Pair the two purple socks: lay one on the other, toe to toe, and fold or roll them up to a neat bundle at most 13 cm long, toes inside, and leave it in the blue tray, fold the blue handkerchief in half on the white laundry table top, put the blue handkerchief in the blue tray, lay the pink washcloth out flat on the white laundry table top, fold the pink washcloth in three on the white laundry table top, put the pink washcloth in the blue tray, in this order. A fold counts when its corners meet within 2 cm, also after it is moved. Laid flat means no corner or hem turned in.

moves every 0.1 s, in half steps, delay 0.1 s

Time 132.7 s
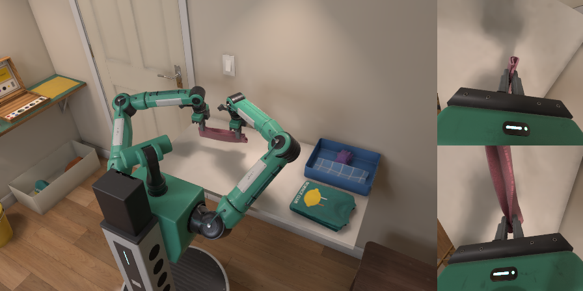C539 R518758587504599510539489591011e554708495 L471759607503600509539491592007e381717606

R599490469495508503500 L607490479496508502500e614502480
R601488468495508503500 L607490479495508503500e615504473
R603488467492508502500 L608490481494508501500e615508465
R600488471492508502500 L608490481494506501500e616514458
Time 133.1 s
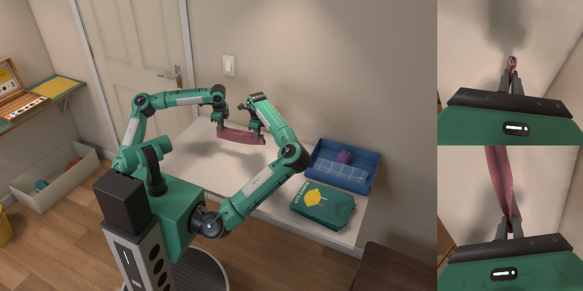C539 R540756580502600505544495590011e561712487 L495757603501600504544496589007e406717600

R600488471494508501500 L606490482495506503500e619518447
R593490470494506501500 L597490482496508502500e614520441
R556494481 L559492487
R517496493
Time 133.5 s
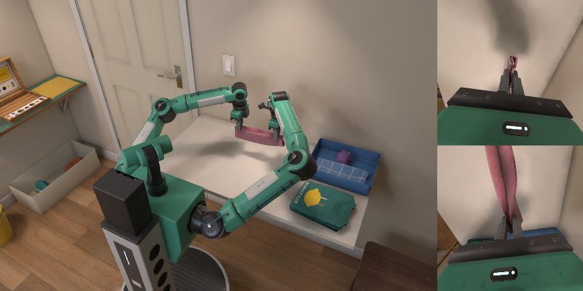C539 R561755574499600500549500587011e564716483 L517755599499600500549500587007e427720590

L493496504499500498500
hold
hold
hold
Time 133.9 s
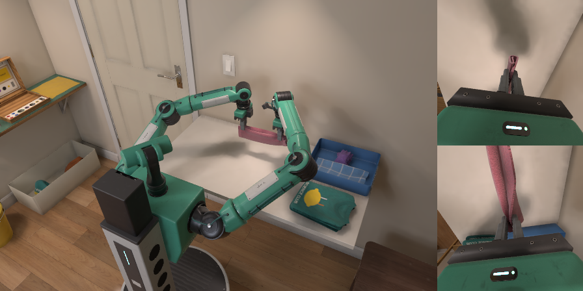C539 R562754574500600500549500587011e564715483 L517755600500600500549500587007e427721590

hold
hold
hold
B500498500
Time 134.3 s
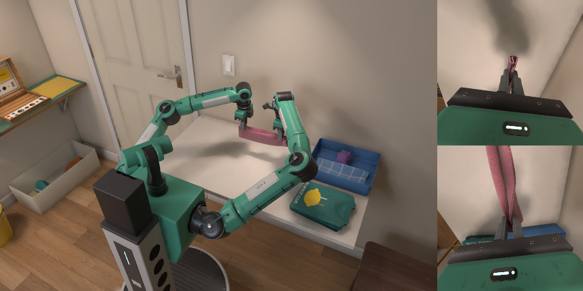C539 R562755574500600500549500587011e564715483 L517755599500600500549500587007e427721590

B501491500
B502481500
B503471500
R504500498 B504462500
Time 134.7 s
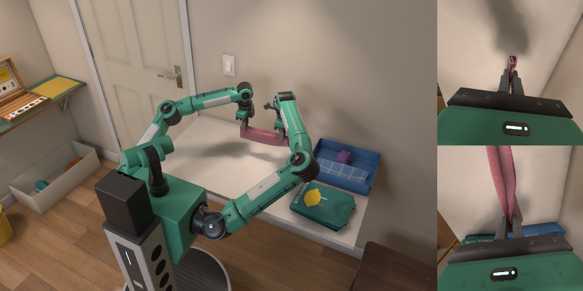C539 R565754573501600500549500587011e568715481 L520755598500600500549500587007e431721588

B505453501
B505446501
B506441500
B506437500
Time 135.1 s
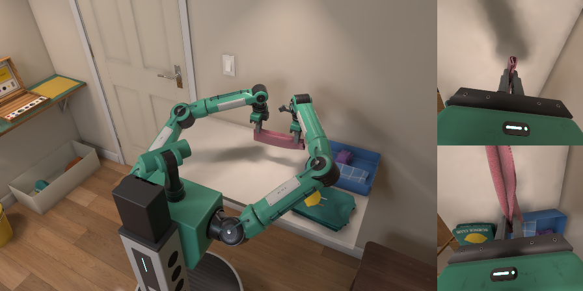C539 R586755564500600500549500587011e592716471 L541755589500600500549500587007e455721578

B507434500
B507432500
B507432500
L497498499 B506433501
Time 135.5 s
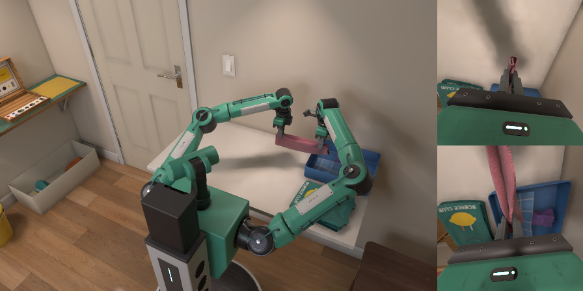C539 R613755553500600500549500587011e618716460 L568755578500600500549500587007e482721566

B506436501
B506440500
B506446500
B505453500
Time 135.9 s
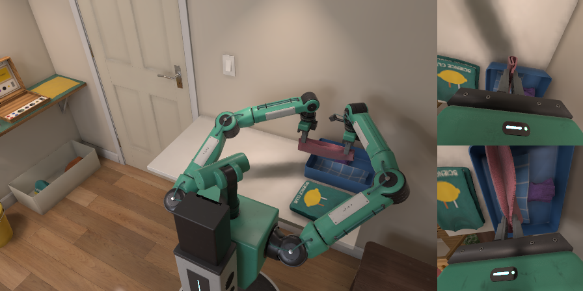C539 R638755542500600500549500587011e642715450 L593755567500600500549500587007e505721556

B504461500
B503470500
B502480500
B501489500
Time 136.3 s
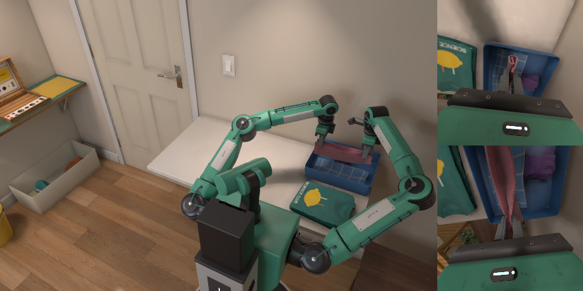C539 R652755536500600500549500587011e655715444 L608755561500600500549500587007e518721551

hold
hold
hold
hold
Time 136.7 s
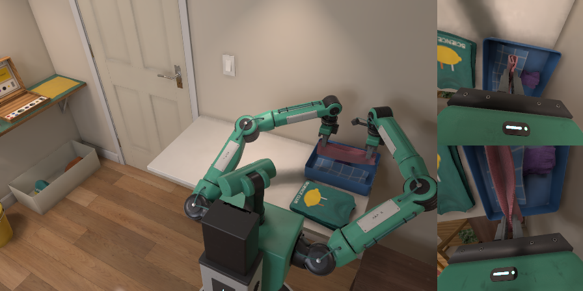C539 R653754535500600500548500587011e656715444 L609755560500600500549500587007e519721550

R501502502 L501502502
R510514527 L509514525
R518530551 L518528550
R521546552 L520544550
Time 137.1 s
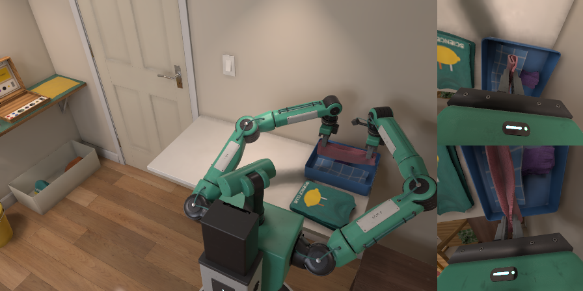C539 R655757539500600500549500587011e655717449 L610757564500600500549500587007e522724550

R515552537 L514552535
R506558515 L503558514e503528514
R497564499 L495564498502500499500e491524521
R490562485504500498500 L488564486504500498500e478520527
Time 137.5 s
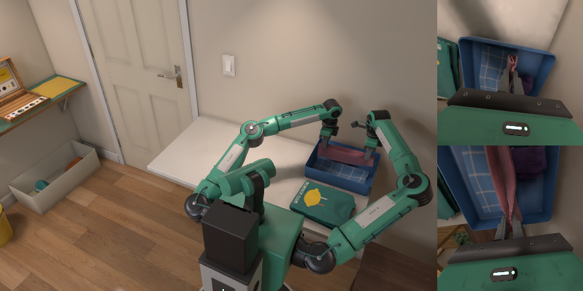C539 R658769546500600500549500587011e657722453 L613770570500600500548500587007e522730553

R485556476507500496500 L486558478507500496500
R481546469509500495500e519512460 L481548469508500494500
R478540464509500495500e518510457 L477540465508500494500
R478534464509500495500e516512457 L475534466508500494500
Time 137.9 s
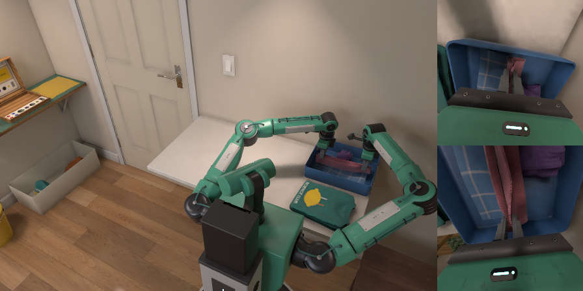C539 R655781541503600505548494587011e661725444 L610782565503600505548494588007e515731559

R479528466507500496506e514512463 L478528467507502496505
R485518472505500497500e512510471 L481520474505502497500
R488510477504500498510e507506478 L484510479504500498513
R489506483 L487504484
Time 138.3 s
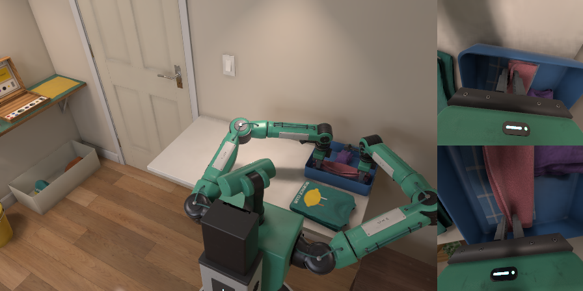C539 R652787534506599510548488587021e664727436 L606788559506599510548488587021e511730561

R491500487500500500514 L491500487500500500514
R492496489 L493498490
R492494489500500500507 L493496490499500498508
R493486490 L492486489
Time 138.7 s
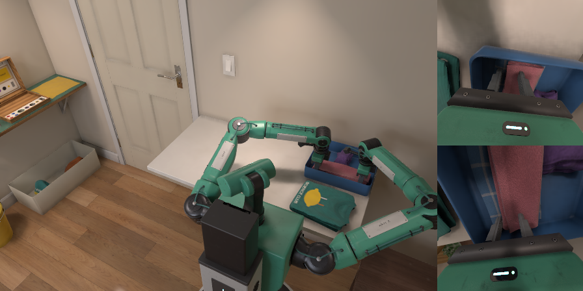C539 R650788531506599511548488587044e664727434 L605788556506599511548488587044e510730562

R493474490 L493476490500500500500
R492458493 L495458491e503480489
R493440495496500502500 L495440491496500502500e503474485
R494416492489500506500 L495416491489500506500e510476481
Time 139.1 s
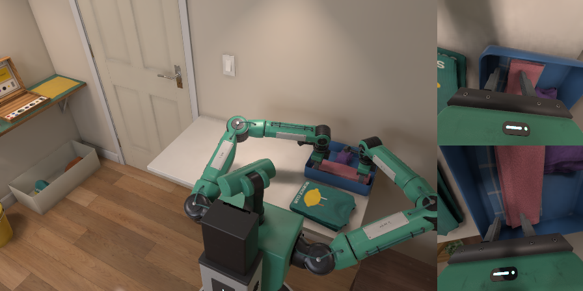C539 R649781530506599510548488587044e663724433 L604781554506599510548488587044e509725560

R492400489484500509507 L492402489485500510507e517478477
R487396480486500508500 L486396478487500509500e512470475
R478400467491500505510 L479400466491500505509e502462474
R472402456 L474404455
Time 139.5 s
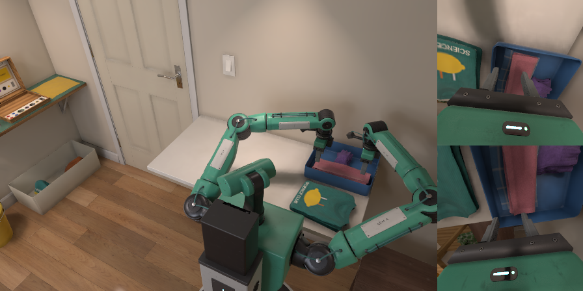C539 R648763527500600502549498587051e660719435 L603764552500600501548499587051e511721556

R473410453 L472412452
R481444469 L479446470
L491482491
R498500501
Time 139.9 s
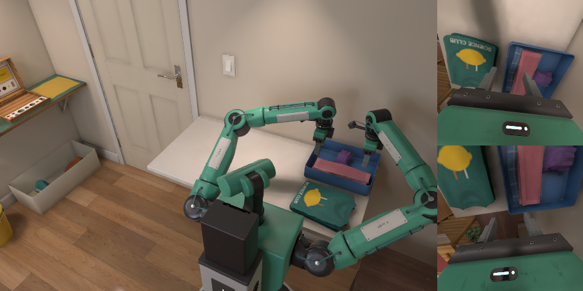C539 R643746518500600501548499587060e657714430 L598746543500600500549500587060e508713552

hold
hold
hold
R496498500
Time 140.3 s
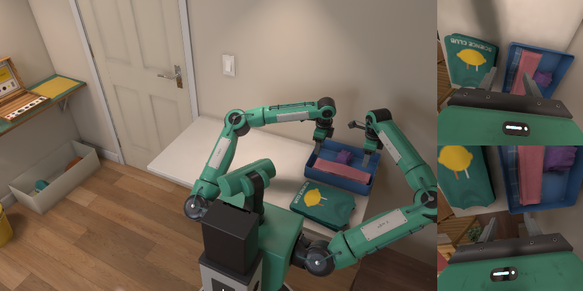C539 R643746519500600500548500587060e657714430 L598746543500600500549500587060e508713552

R495498498 L495496498
R495496498e496494502
hold
hold
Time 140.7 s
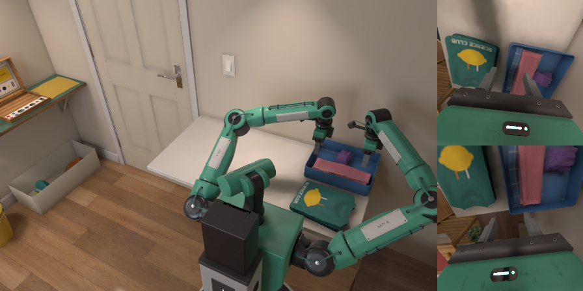C539 R642746519500600500548500587060e657713429 L598746543500600500549500587060e508712552

hold
R512530523500500500486
R526560545500500500472
R534576554
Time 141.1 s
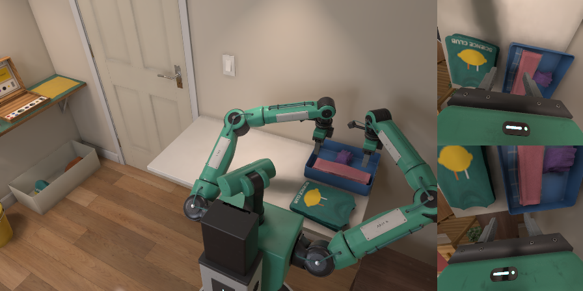C539 R644750522500600500548500587060e658715433 L597746543500600500549500587060e508713552

R533572553500500500460e506522545
R532570551502500499460
R530570552502498499460
R531572554502500499465
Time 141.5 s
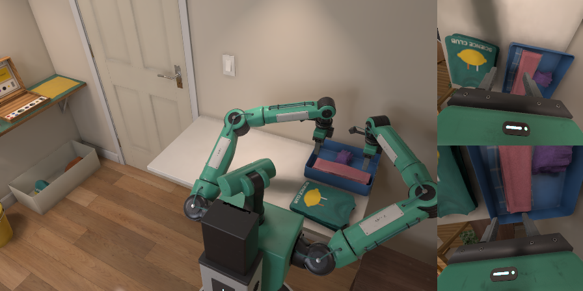C539 R652766533499600500548500588031e659721443 L598746543500600500549500587060e508712552

R532570551502500499479
R522560536
R510548519e501518527
R503536505
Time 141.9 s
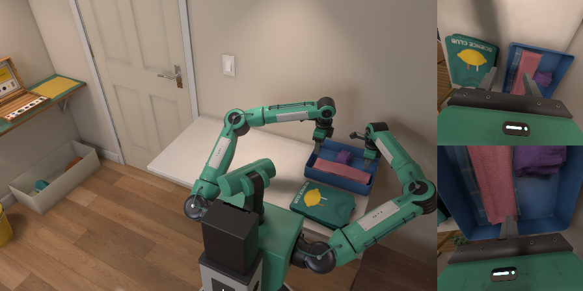C539 R658781543499600500548500588000e660726450 L598746543500600500549500587060e508713552

R496528497
R494520492
R494510492
R493502490
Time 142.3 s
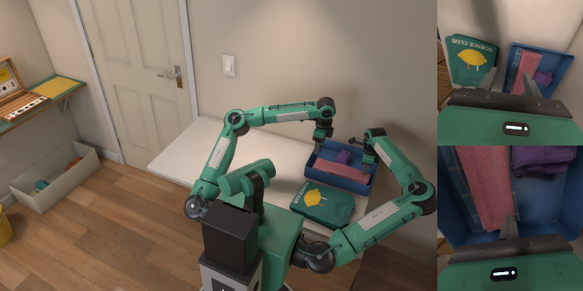C539 R658787543500600501548500588000e661728449 L598746543500600500549500587060e508713552

R492500489
R490498490
R490492490
R492478493
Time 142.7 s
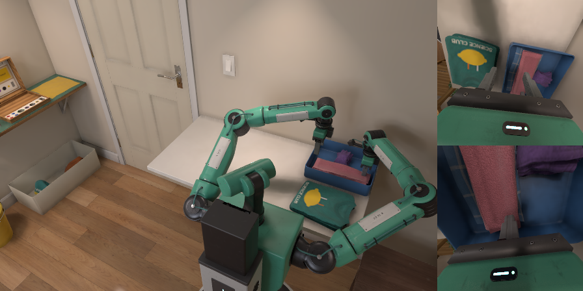C539 R656788541500600501548500588000e662728447 L598746543500600500549500587060e508713552

R494464494498500501515
R489444488
R484428479499500498521e488470486
R479416470e487464480
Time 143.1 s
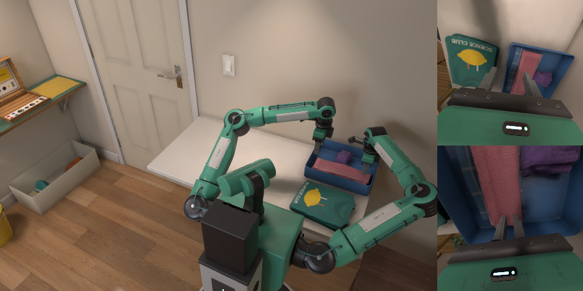C539 R655779539499600500548500588024e660723445 L598746543500600500549500587060e508713552

R475414466500500500514e489468476
R471416459e491472471
R467416452500500500515
R463416445
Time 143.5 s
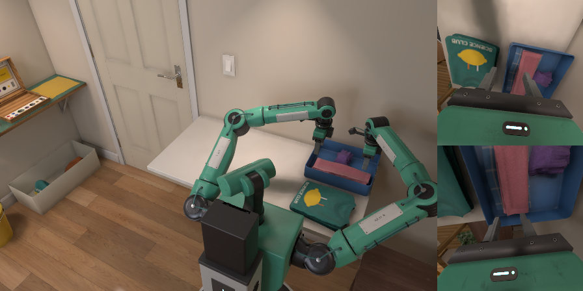C539 R650761530500600500548500588054e658717437 L598746543500600500549500587060e508713552

R463422445
R476452463
R489482488
hold
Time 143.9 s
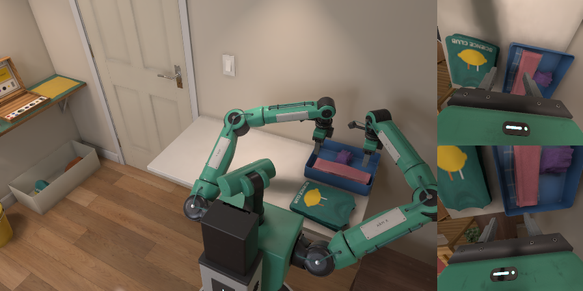C539 R644748521500600501548499588060e657714432 L597746543500600500549500587060e508713552

hold
hold
hold
R511536508500500500481e506510508
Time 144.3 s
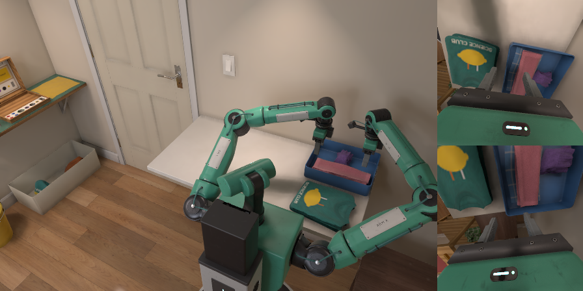C539 R644748521500600500548500588060e657714432 L598746543500600500549500587060e508713552

R523576517500500500463e515526510
R529594521e519534515
R527590520500500500472
R524586519
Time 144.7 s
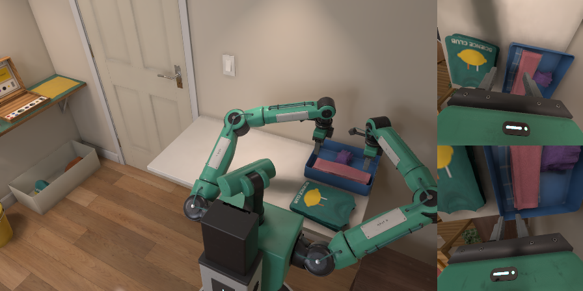C539 R649764525499600500548500588013e661720434 L598746543500600500549500587060e508713552

R523586517500500500495
R518570513
R508552507e506518508
R500538500e504510503
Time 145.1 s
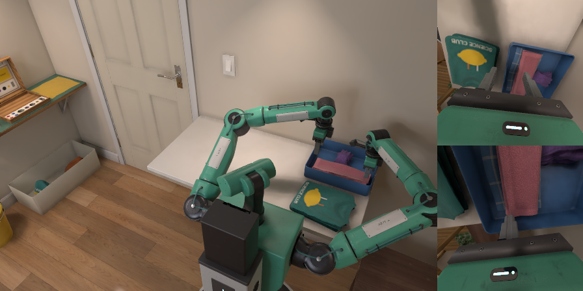C539 R654781529499600499548501588000e664726436 L598746543500600500549500587060e508713552

R496528497
R496520497
R496514497
R495508496
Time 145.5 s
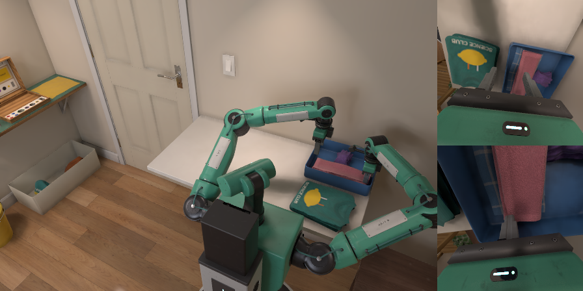C539 R654787528499600500548501588000e664728436 L598746543500600500549500587060e508713552

R494504494
R493504495
R493504495
R493502495
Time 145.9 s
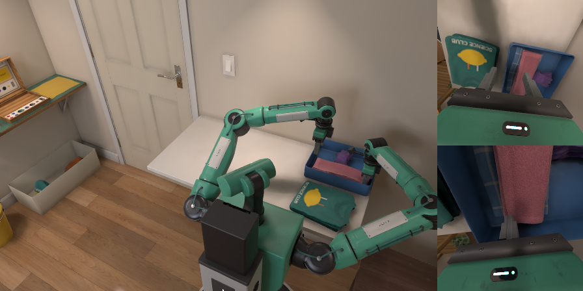C539 R653789528499600500548500588000e665728435 L598746543500600500549500587060e508713552

R492502493
R492502493
R493500495
hold
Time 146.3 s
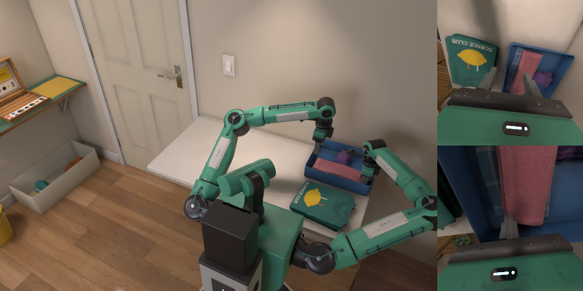C539 R652790526499600500548500588000e665729434 L598746543500600500549500587060e508713552

R496498497
R496484497
R497466499500500500510
R496450500501500497509
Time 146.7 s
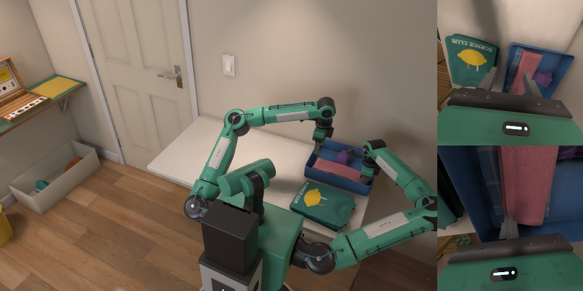C539 R652787526499600500548500588000e665728434 L598746543500600500549500587060e508713552

R493438499501500497521
R489424497500500500500e485470501
R486414496500500500531e481464503
R482404492e480464501
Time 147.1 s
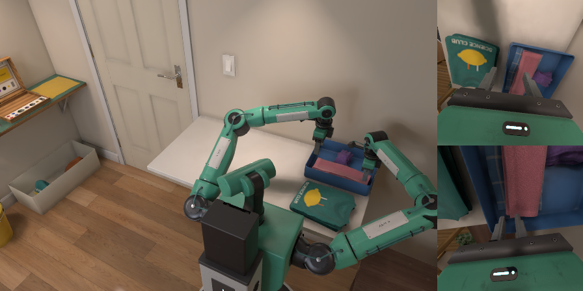C539 R650774526500600500548500588033e662722433 L598746543500600500549500587060e508713552

R477402487500500500518e481466499
R472400481e480466497
R471408479e480466497
R479440486
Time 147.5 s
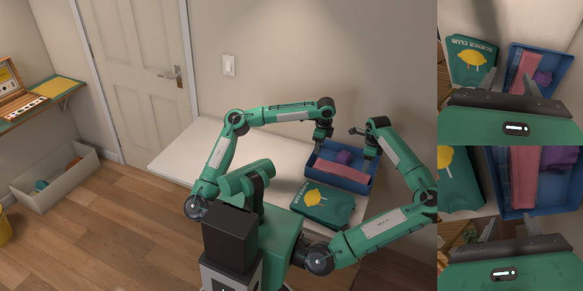C539 R646753523500600501548500588060e658714432 L598746543500600500549500587060e508713552

hold
hold
hold
hold
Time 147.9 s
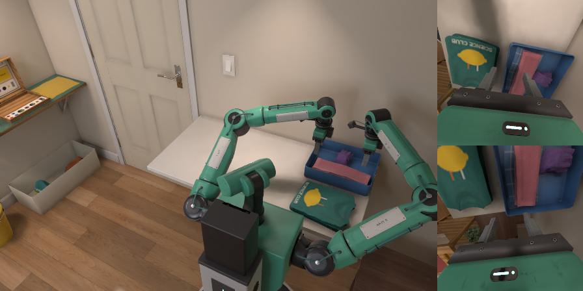C539 R644748522500600500548500588060e657713432 L598746543500600500549500587060e508713552

hold
hold
hold
hold
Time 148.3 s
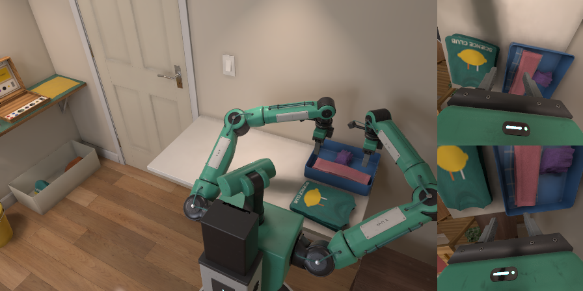C539 R644748522500600500548500588060e657713432 L598746543500600500549500587060e508712552

hold
hold
hold
hold
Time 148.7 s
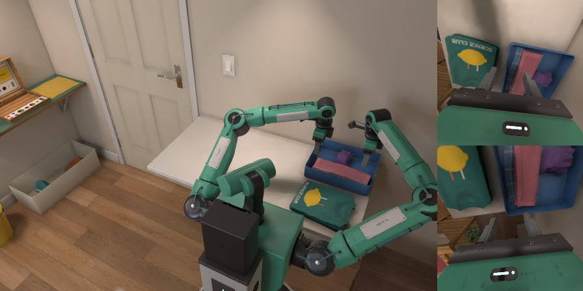C539 R644748522500600500548500588060e657713432 L598746543500600500549500587060e508712552

hold
